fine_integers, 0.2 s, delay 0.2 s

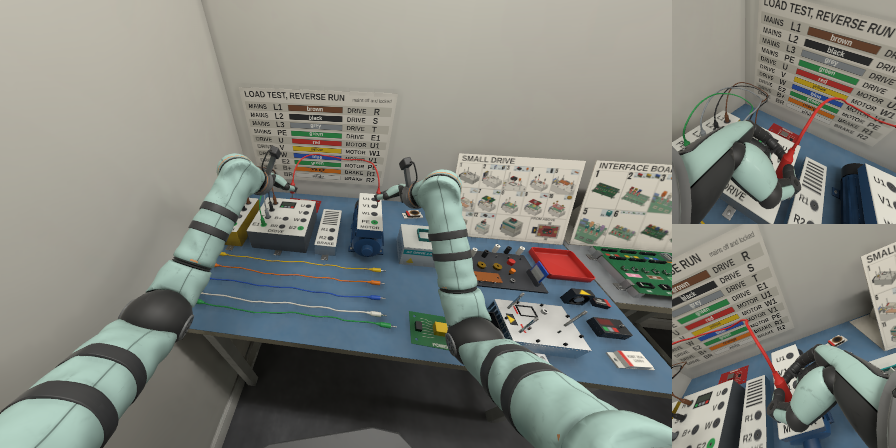R 641 -189 243, 40 77 -49, 74 -59 -33, 2, tips 15 28 91, 15 48 91, 5 38 52. L 700 37 247, 22 -78 -59, -86 -44 26, 2, tips 15 -28 90, 15 -48 91, 5 -38 52. Base. Head -7 36. Camera 134 -11 602, 74 -10 -66, -12 -99 1
64105,-18942,24310,-21128,-7774,-9724,227,1519,2823,9061,1520,4829,9140,521,3789,5229,69997,3692,24666,20669,-10834,8121,224,1507,-2812,8993,1525,-4825,9124,523,-3766,5198,0,0,0,-1206,6204

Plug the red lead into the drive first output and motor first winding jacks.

63977,-18883,24381,-21132,-7776,-9723,0,1638,3692,8696,1701,3889,8577,521,3740,5257,69872,3778,24657,20685,-10853,8120,0,1583,-3505,8728,1639,-4013,8614,521,-3770,5234,247,-60,0,-1203,6206
